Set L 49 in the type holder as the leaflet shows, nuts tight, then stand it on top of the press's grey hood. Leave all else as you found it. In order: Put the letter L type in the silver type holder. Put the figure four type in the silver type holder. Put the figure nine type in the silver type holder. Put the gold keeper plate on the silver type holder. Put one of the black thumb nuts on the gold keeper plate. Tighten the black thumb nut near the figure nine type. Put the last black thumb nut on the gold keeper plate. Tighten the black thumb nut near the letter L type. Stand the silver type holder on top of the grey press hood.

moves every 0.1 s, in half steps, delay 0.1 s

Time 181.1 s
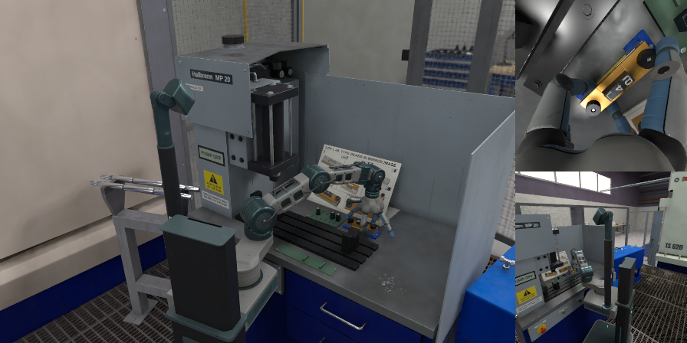C525 R613753640500600500567500574033t500475656i611500648m500527657r394500652e548677612

R515448487t500526486i493500504r497500498
R505446494
R494450500
R485458508i496500502r498500499
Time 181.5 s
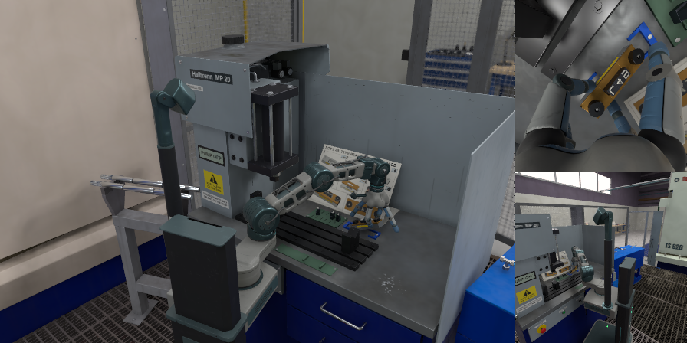C525 R616743638500600500568500574033t500475656i603500653m500527657r392500651e549674610

R479462514
R477468517i496500502
R473472521
R470478524e479496514
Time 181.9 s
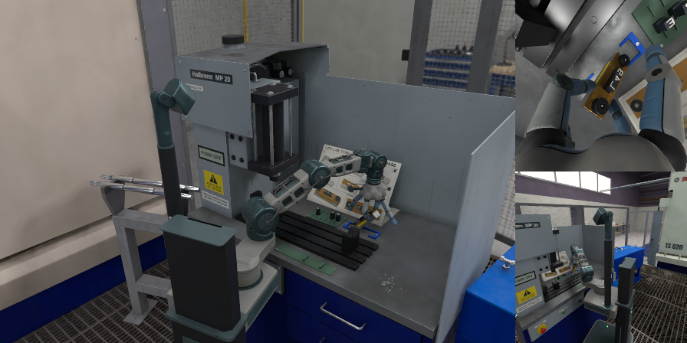C525 R612737641500600500568500574033t500475656i599500655m500527657r391500650e545671612

R467482527e479498516
R469486525e479494514
R474490522e485492511
R479494516e488496508
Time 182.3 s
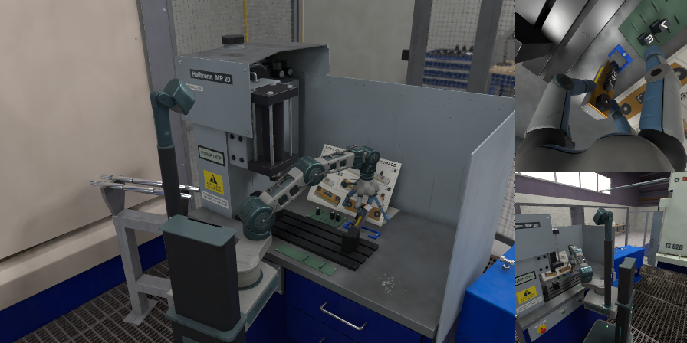C525 R605735647500600500568500574033t500475656i599500656m500527657r391500650e540670615

R485496513e493494505
R490496507e497500503
R496500502e503498500
Re501502499
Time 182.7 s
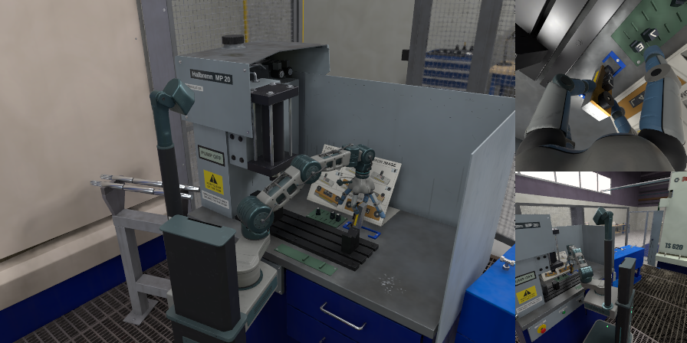C525 R603735649500600500568500574033t500475656i599500656m500527657r391500650e539669616

hold
hold
hold
R500498500t500525488i498500501r494500496
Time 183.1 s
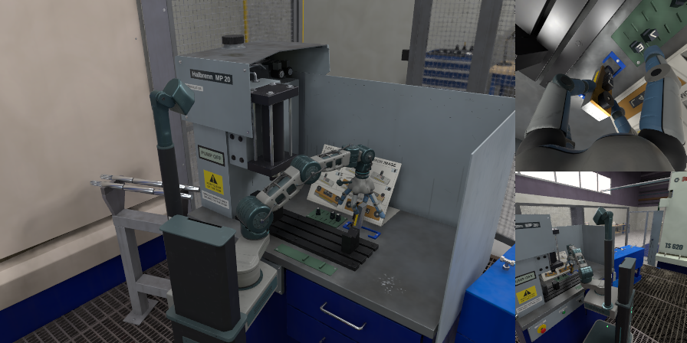C525 R603735649500600500568500574033t500475656i599500656m500527657r391500650e538670616

Ri500500499r501500501
Ri483500506r501500500
Ri483500506r516500509
Ri483500506r516500509
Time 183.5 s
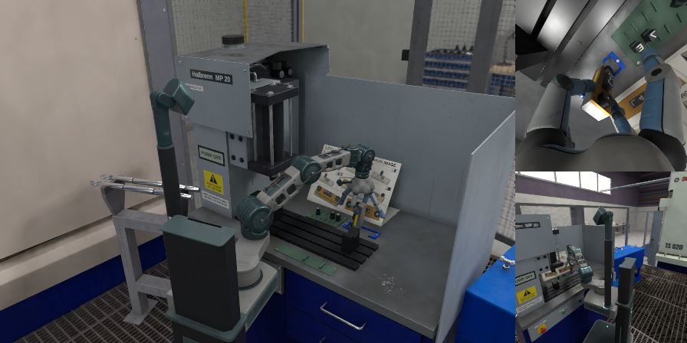C525 R603735649500600500568500574033t500474657i587500660m500526657r393500652e538670616

Ri482500504r517500509
Ri482500503r517500507
Ri482500503r518500506
Ri482500501r518500506
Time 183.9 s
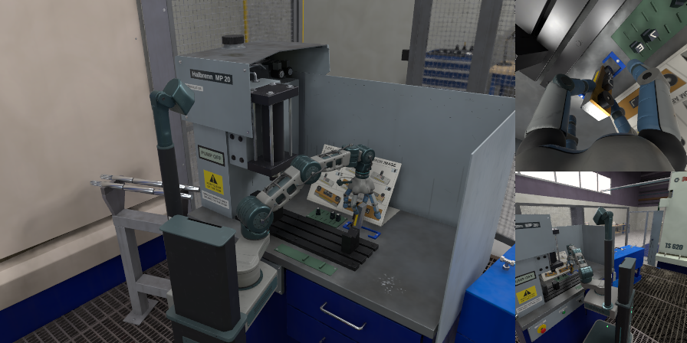C525 R603735649500600500568500574033t500474657i566500664m500526657r415500662e539670616

Ri482500500r518500504
Ri482500500r518500503
Ri482500498r518500503
Ri507500498r494500498
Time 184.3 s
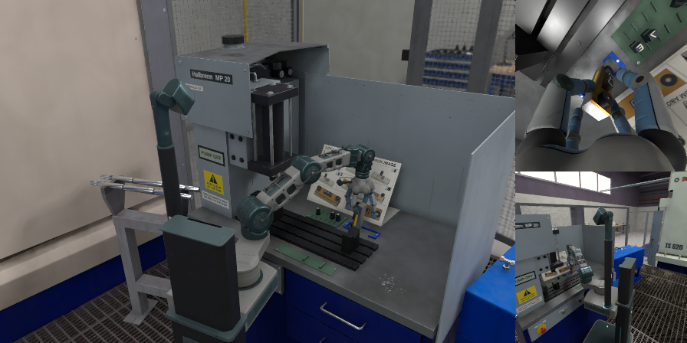C525 R603735649500600500568500574033t500474657i544500665m500526657r437500667e539670616

Ri482500497r496500498
Ri483500496r518500500
Ri483500497r518500501
Ri483500495r518500500
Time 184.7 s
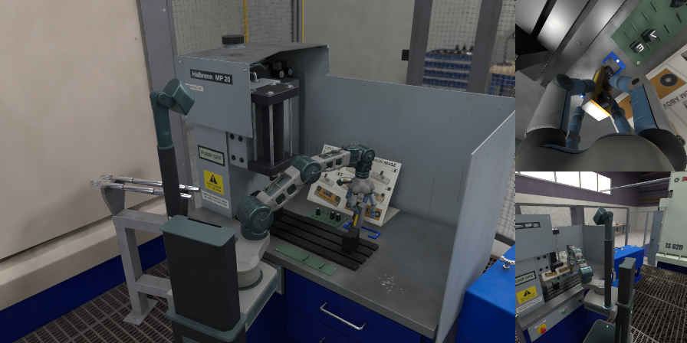C525 R603735649500600500568500574033t500474657i531500661m500526657r447500667e539670616

Ri484500494r518500499
Ri484500494r518500498
Ri484500493r518500497
Ri484500493r518500496
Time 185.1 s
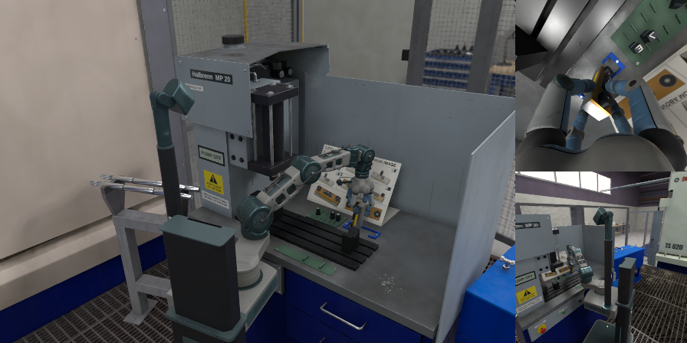C525 R602735649500600500568500574033t500474657i523500659m500526657r467500665e539670616

hold
R503500497
Rr517500494
hold
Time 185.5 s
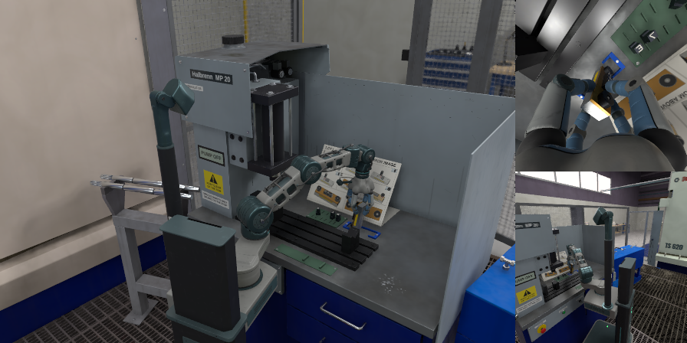C525 R602735649499600500567500574033t500474657i523500659m500526657r474500664e539670616

R501498499r516500494
R501494499
R501488499
R501478499
R500466500
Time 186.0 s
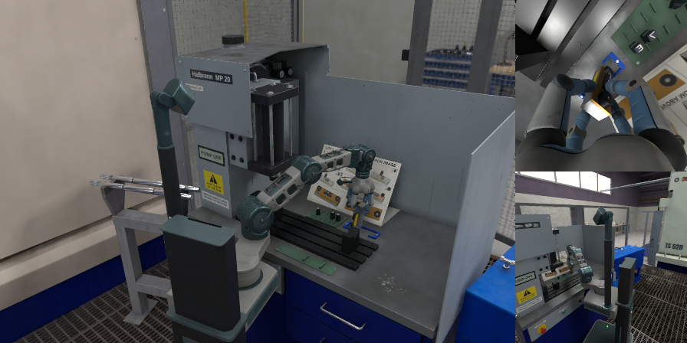C525 R603735649499600500568501574033t500474657i523500659m500526657r474500664e539670615

R499456501501506499500
R500454503503512497500
R506446503504520493500
R506442503507526490500
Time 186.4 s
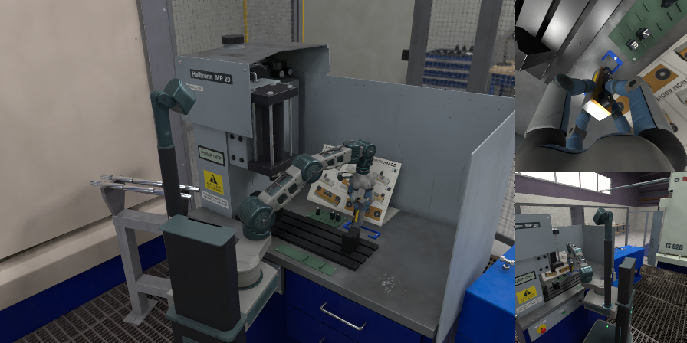C525 R603727650501600501572499569033t500474657i523500659m500526657r474500664e539667615

R507436504508532488500
R509436502509534487500
R510436504511536488500
R507434504512536490500
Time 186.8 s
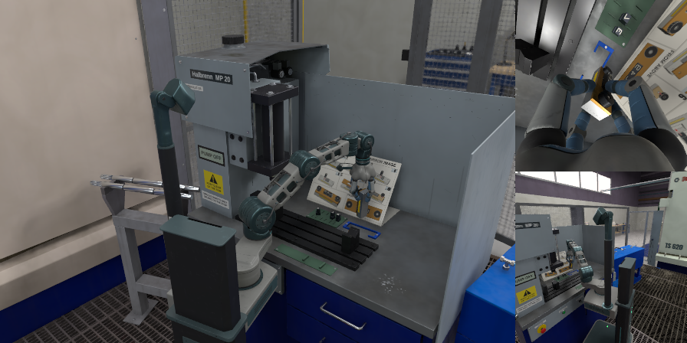C525 R606716651510599506586488550033t500474657i523500659m500526657r474500664e536662613

R507434504514534488500
R506434503514534488500
R503432503515534489500
R504432501516534488500e480484492
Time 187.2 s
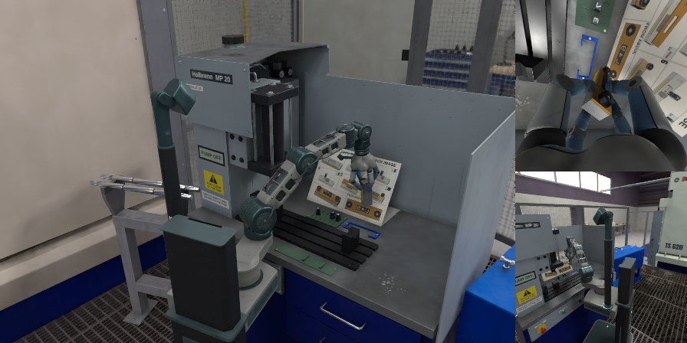C525 R608703652520597511595478524033t500474657i523500659m500526657r474500664e533656611

R504432498516534488500e474486495
R500430503518534489500e480482492
R499428501519532491500e478478485
R500428497521532489500e477478487
